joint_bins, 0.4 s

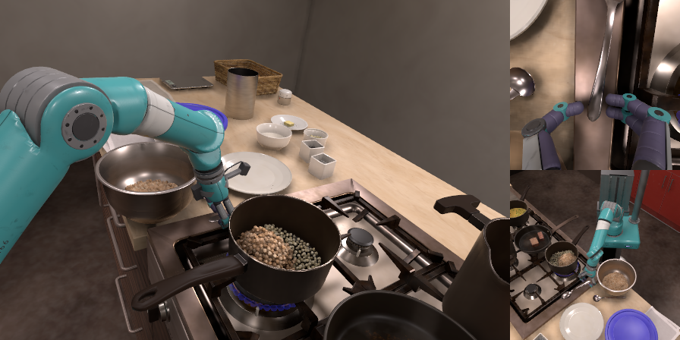R joints 16 41 79 -23 53 105, 551 -167 925, 21 -17 -96, -64 -77 0, 26, tips 0 -21 108, 10 19 109, -10 20 109. Torso joints 531. Camera -5 -336 1402, 85 16 -51, 26 -96 12

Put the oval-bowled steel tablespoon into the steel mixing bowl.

131 146 86 124 187 115 62 128 128 128 128 128 128 128 128 128 128
